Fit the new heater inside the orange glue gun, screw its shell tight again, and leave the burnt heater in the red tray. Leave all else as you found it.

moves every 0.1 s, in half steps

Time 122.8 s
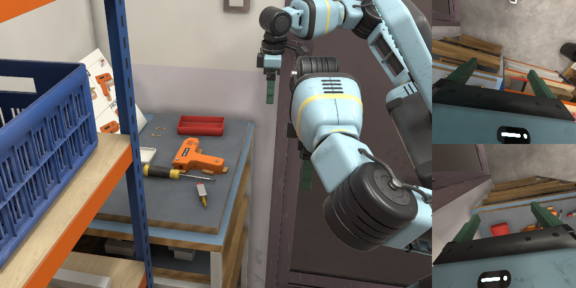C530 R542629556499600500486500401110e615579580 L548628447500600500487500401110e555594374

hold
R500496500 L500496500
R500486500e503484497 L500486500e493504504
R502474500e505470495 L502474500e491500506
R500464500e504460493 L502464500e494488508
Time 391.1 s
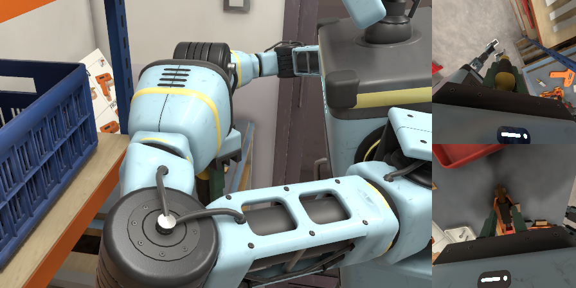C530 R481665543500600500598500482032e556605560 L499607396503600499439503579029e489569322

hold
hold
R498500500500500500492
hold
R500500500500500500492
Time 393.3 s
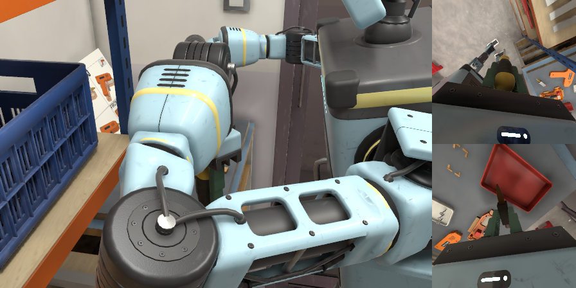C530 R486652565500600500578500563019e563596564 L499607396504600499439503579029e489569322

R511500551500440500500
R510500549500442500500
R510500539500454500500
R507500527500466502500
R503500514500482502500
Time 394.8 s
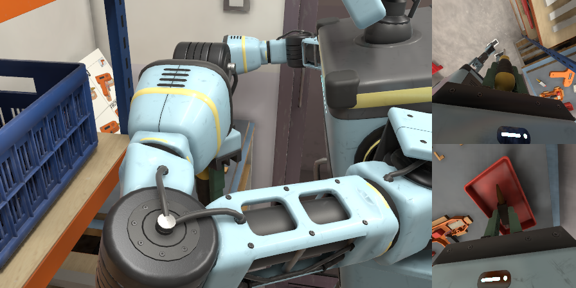C530 R489664576500600500537500593019e564598564 L499607396503600499439503579029e489569322

R500518500
hold
hold
hold
hold
R500476500e501484504
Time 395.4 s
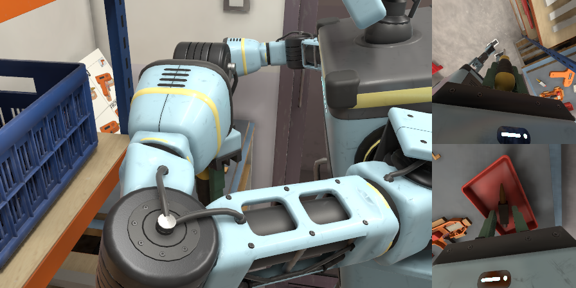C530 R489666577500600500537500593034e564599564 L499607396503600499439503579029e489569322

R500448498500500500504
R500426490500494500500
R502422473500482500500
R501444444500462500500
R502476417500444500500
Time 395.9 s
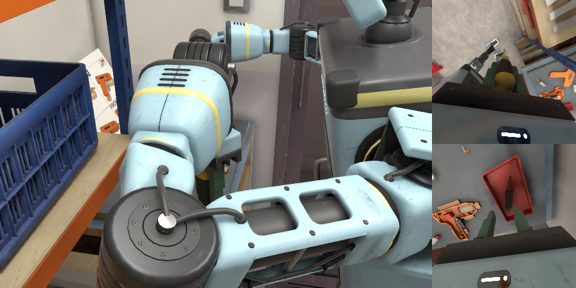C530 R489649570500600500523500597038e566593565 L499607396503600499439503579029e489569322

R503494404500436498500
R503498403498434499500
R503500403498434500500
R503502403498436500500
R503502403498436500500
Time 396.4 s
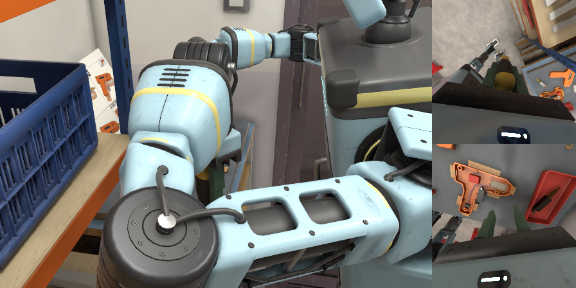C530 R490648546500600500467500595038e564595564 L499607396504600499439503579029e489569322

R503500404498436500500
R503500403500436500500
R503500403500436498500
R503500403498434499500e454514480
R503498404498434500500
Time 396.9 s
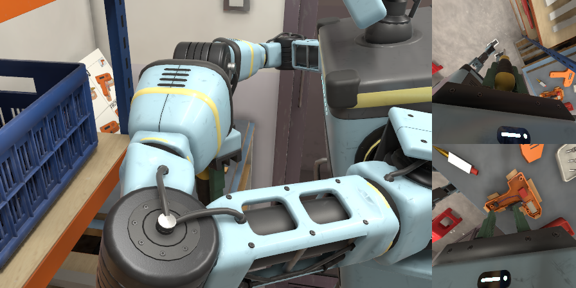C530 R490648516500600500415500552038e553599560 L499607396503600499439503579029e489568322

R503500404500436500500
R503502403500436500500
R502500407498438500500
R501500413498442500500
R501500430500454500500
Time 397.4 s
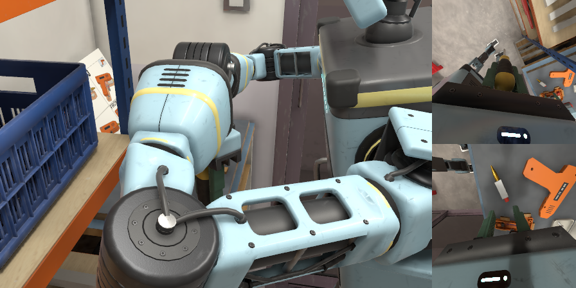C530 R491648490500600500400500495038e538605551 L499607396504600499439503579029e490568322

R503500452500468500500
R501500477500484500500
R501500494
hold
hold
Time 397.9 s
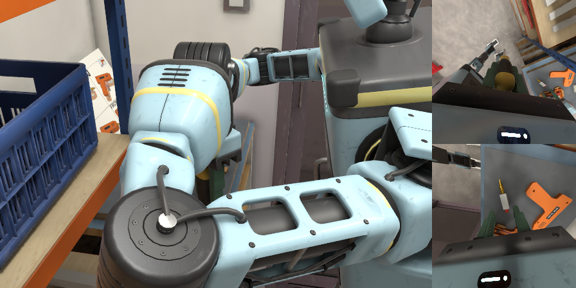C530 R491648484500600501402500480038e534606547 L499607396503600499439503579029e490568322

hold
R498522500498500499500
R498544500
R499550502
R499546502
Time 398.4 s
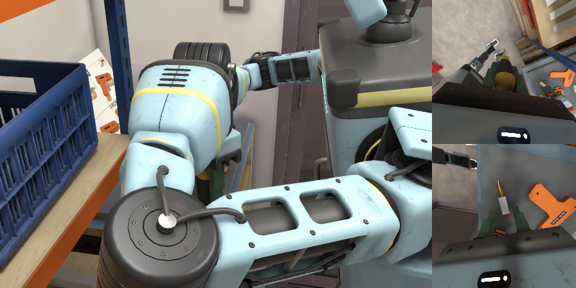C530 R491657484500600500402500480038e535609547 L499607396504600499439503579029e490569322

R500546500500502500500
R500542500
R500536500
R500530500
R500518500
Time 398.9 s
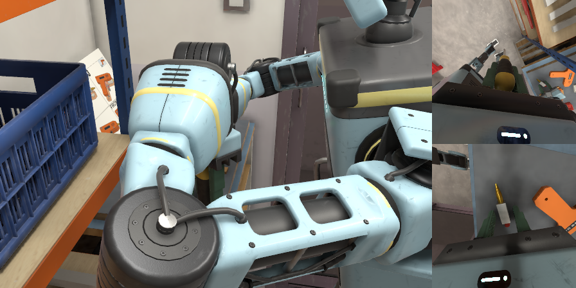C530 R491667484500600500402500481038e537613546 L499607396503600499439503579029e490568322

hold
hold
R500500500500500500492
hold
R500500500500500500492
R500498500500500500492
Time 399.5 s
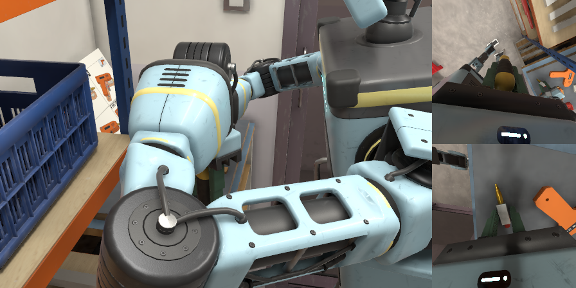C530 R491667484500600500402500481026e537613546 L499607396503600499439503579029e490568322

R500498500500500500492
R500500500500500500492
hold
hold
R500500500500500500492
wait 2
R500474500
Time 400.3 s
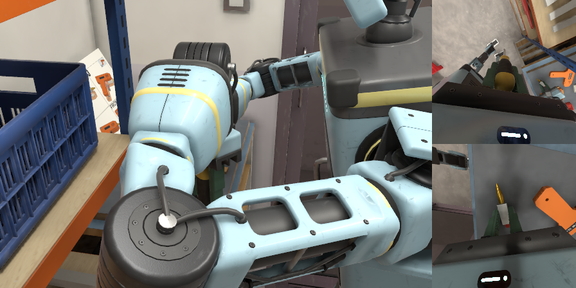C530 R491667484500600500402500481019e537613546 L499607396504600499439503579029e490568322

R498450500500502500500
R496438509500518500500
R497440521500536500500
R495460530500550500500
R494484534502560500500
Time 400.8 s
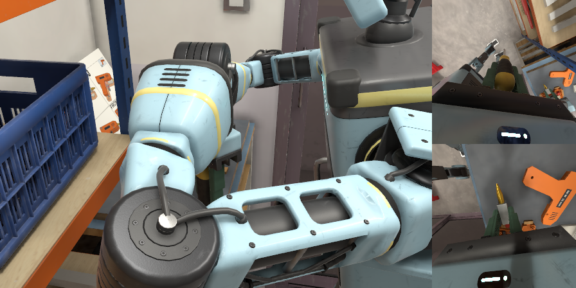C530 R490653489500600500401500511019e537608549 L499607396503600499439503579029e490568322

R495496538502566500500
R495500538500566500500
R493500539500564500500
R493500537502564500500
R493500537502566500500
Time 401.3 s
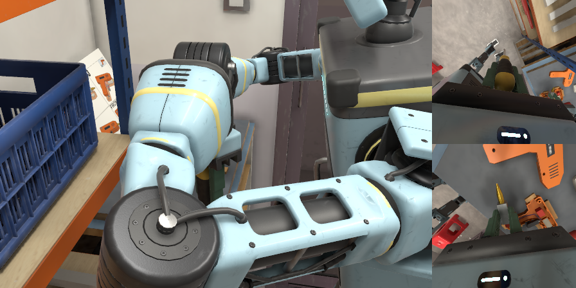C530 R488653500500600500426500567019e543607553 L499607396503600499439503579029e490568322

R495502536502566500500e518492514
R495500538500564502500
R495498536500564502500
R495500536500564500500
R493500537502566500500
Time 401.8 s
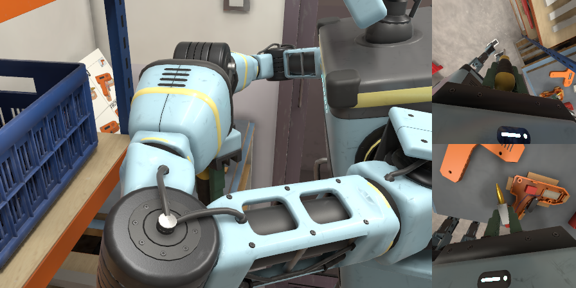C530 R487653510500600500479500598019e548606556 L499607396503600499439503579029e490568322

R493500539502566500500
R495500538500564500500
R495500536500564500500
R495500536502566500500
R493500537502564500500
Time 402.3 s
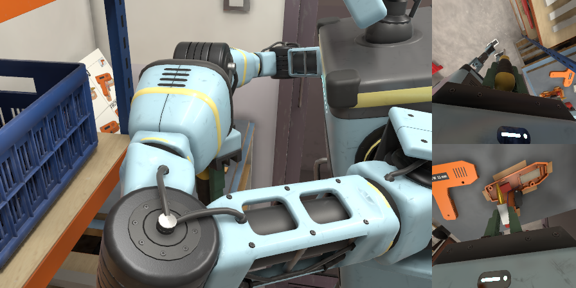C530 R485653519500600500535500594019e552605558 L499607396503600499439503579029e490568322

R493500537500564500500
R495500538500564500500
R495500538502564500500
R495500536502566500500
R495500536500566500500
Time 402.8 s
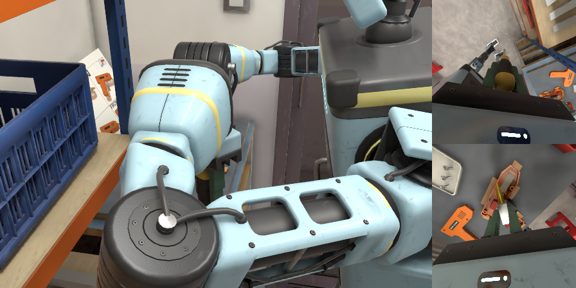C530 R483653531500600500587500550019e554605559 L499607396503600499439503579029e490569322

R493500537500564500500
R493500539502564501500
R495498538502564501500
R494502534500562500500
R495518528500550500500
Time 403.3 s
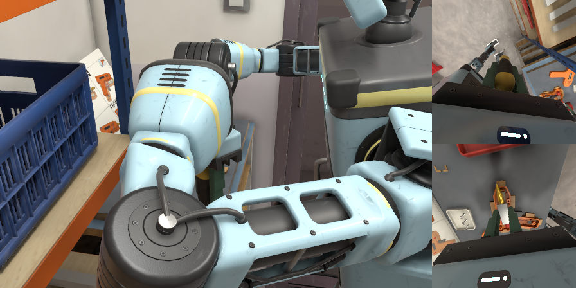C530 R481653541500600500600500492019e556605560 L499607396503600499439503579029e490568322

R498532519500532500500
R500534508500516500500
R500528502
R500516498
hold
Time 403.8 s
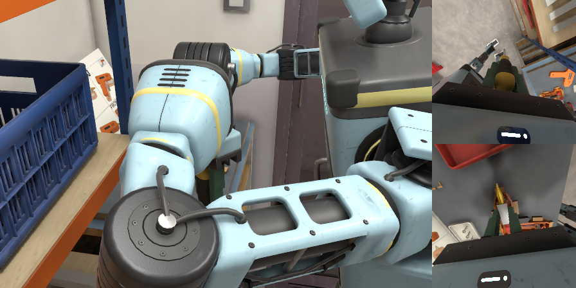C530 R481660543500600500598500482019e557607559 L499607396503600499439503579029e490569322

hold
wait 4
R500502500
R498506500
R498510500
R498510500
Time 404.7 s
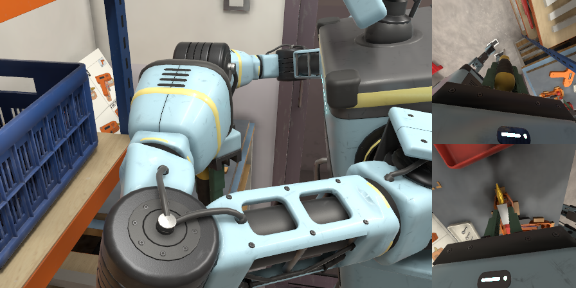C530 R481661543500600500598500482019e557608559 L499607396503600499439503579029e490569322

R500508500
R500508498
R500508500
R500508500
R502508500
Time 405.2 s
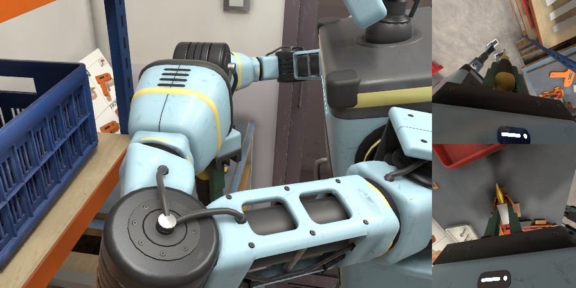C530 R481664542500600500598500482019e557608558 L499607396503600499439503579029e490569322

R502508500
R500506500
R500504500
R500504500
hold
R500504500
hold
R500500500
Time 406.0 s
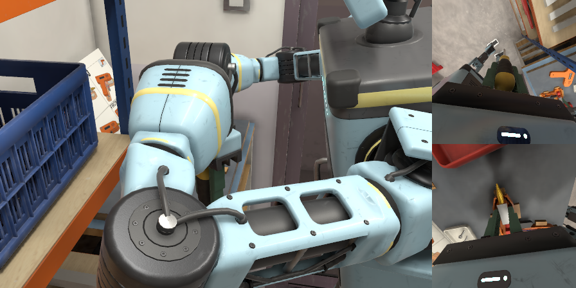C530 R481665542500600500598500482019e557609558 L499607396503600499439503579029e490569322

hold
hold
hold
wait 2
R500500500500500500515
hold
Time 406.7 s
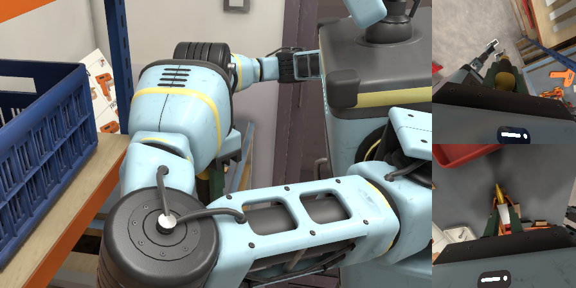C530 R481665542500600500598500482029e557609558 L499607396503600499439503579029e490569322

hold
hold
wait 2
R500476500
R500450498500500500532
R497432486
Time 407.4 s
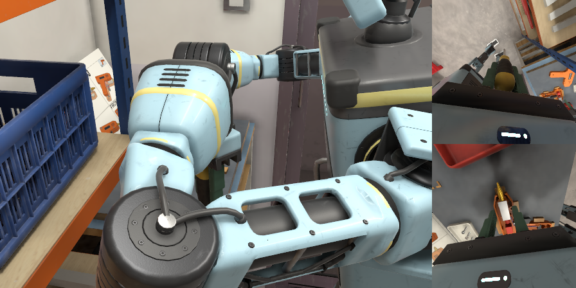C530 R481660542500600500598500482035e557607559 L499607396503600499439503579029e490568322

R495432472
R494444468
R496464474
R497482488
hold
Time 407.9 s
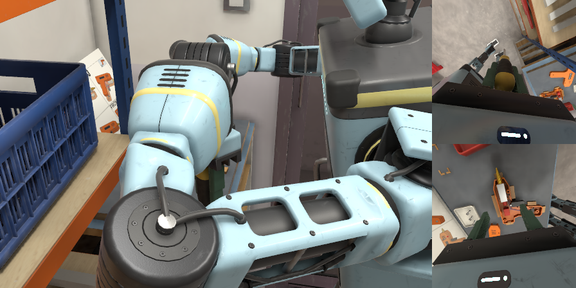C530 R480647536500600500598500482066e553605558 L499607396504600499439503579029e490569322

hold
hold
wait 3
R487502483500504500500
R472506462500508500500
R457508443500514500500
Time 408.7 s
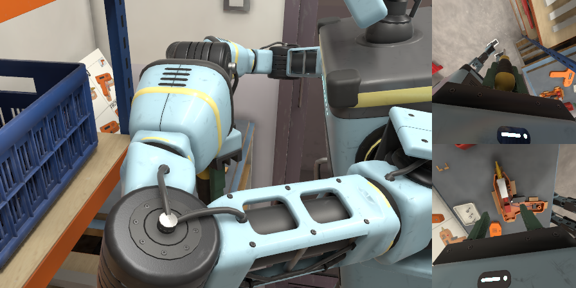C530 R477648532500600500598500479066e549606556 L499607396503600499439503579029e490568322

R445508429500518500500
R438512416500518500500
R435512411500520500500
R439510420500518500500
R448508432500516500500
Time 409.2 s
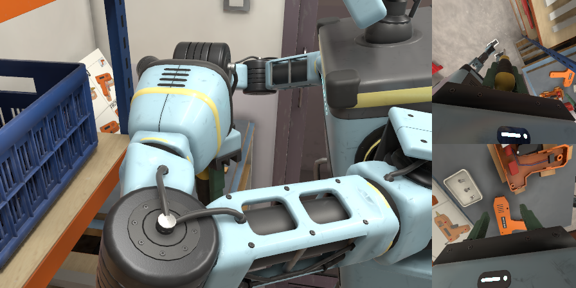C530 R461651510500600499593499462066e530612541 L499607396503600499439503579029e489568322

R463506449500512500500
R478504468500508500500
R488502486
hold
R500500500
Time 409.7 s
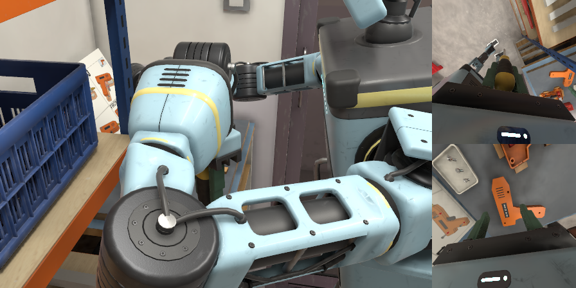C530 R455652503501600500590499456066e523612534 L499607396503600499439503579029e490568322

hold
hold
R500520502
R502538501500498502500
R502546501
R500542502
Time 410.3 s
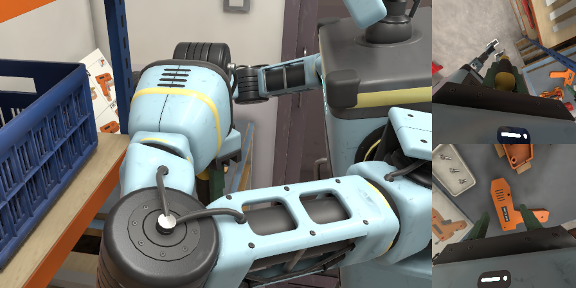C530 R455658503500600500590500457066e525615534 L499607396504600499439503579029e490569322

R500542500500498500500
R500538500
R500534500
R500528500
R502516500
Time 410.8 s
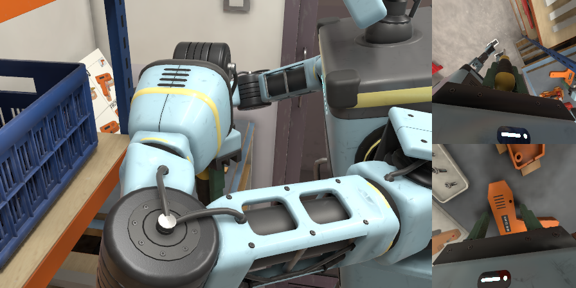C530 R455668503500600500591500458066e526618533 L499607396503600499439503579029e490568322

hold
R500500500
R500500500500500500496
hold
R500500500500500500496
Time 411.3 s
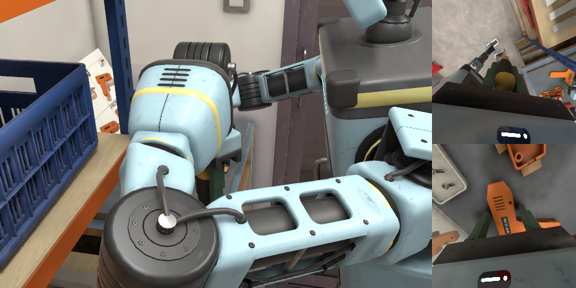C530 R455669503500600500591500458062e526619533 L499607396503600499439503579029e490568322

hold
R500500500500500500496
hold
R500500500500500500496
hold
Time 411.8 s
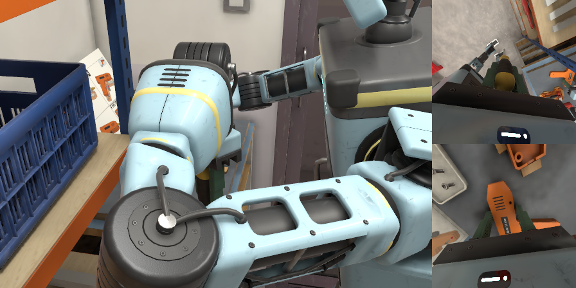C530 R455669503500600500591500458050e526619533 L499607396504600499439503579029e490569322

R500500500500500500496
hold
R500500500500500500496
hold
R500500500500500500496
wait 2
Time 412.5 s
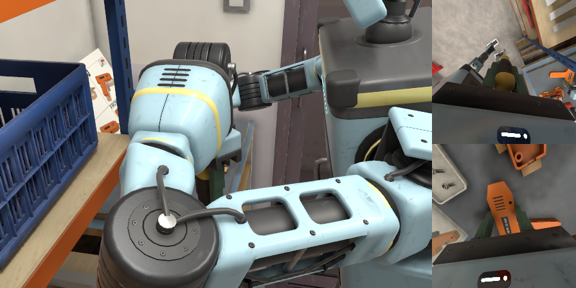C530 R455669503500600500591500458046e526619533 L499607396503600499439503579029e490569322

R500478500
R500454502
R507438511500498500505
R516438523500496500500
R537458551500490498500
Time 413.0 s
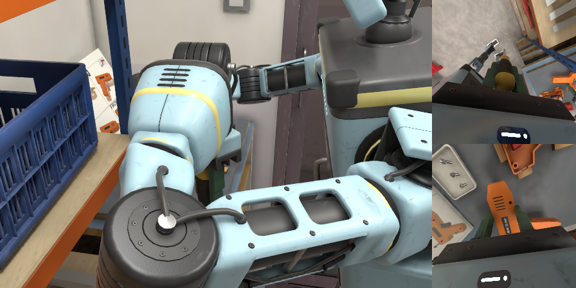C530 R457657505499600500591501459046e527614537 L499607396504600499439503579029e490568322

R558484576500484498500
R570498590500480500500
R570498590500478500500
R564498585500480498500
R558502576500484498500
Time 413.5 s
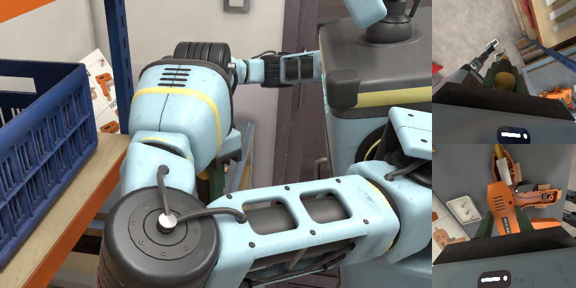C530 R474655528500600500597500476046e547610554 L499607396503600499439503579029e490569322

R539516550500488500500
R521526528
R506530509
R500524502500500500500
R500514500
